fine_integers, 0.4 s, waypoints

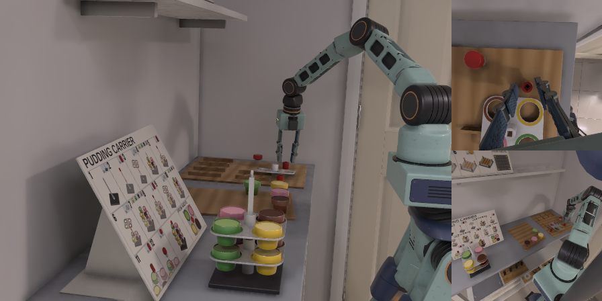R 393 -555 55, 6 -21 -98, -97 -26 0, 38. Base. Camera 368 1407 474, 13 -97 -20, -99 -14 3
39263,-55467,5477,23772,-18305,2576,3791,0,0,0

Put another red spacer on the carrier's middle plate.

39263,-55467,4877,23762,-18295,2605,3791,-5,-27,0
